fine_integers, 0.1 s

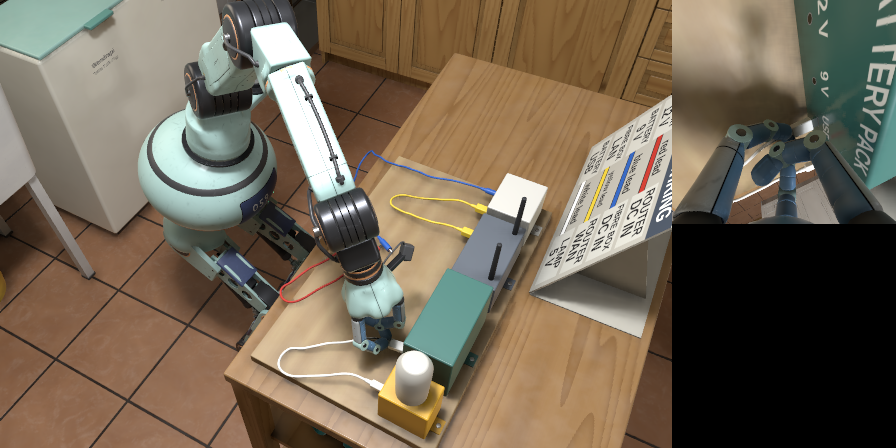R 537 -323 909, 29 -3 -96, 71 -66 23, 9, tips 0 1 138, -18 -10 95, -9 12 137. Base. Camera 767 -814 1825, -35 55 -76, 86 51 -3
53704,-32285,90876,27115,12163,3870,871,0,123,13778,-1805,-1000,9541,-941,1192,13723,0,0,0

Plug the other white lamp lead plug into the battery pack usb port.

53786,-32412,90729,27110,12165,3872,822,0,1178,12912,-1812,-1002,9515,-313,174,13184,7,1,1
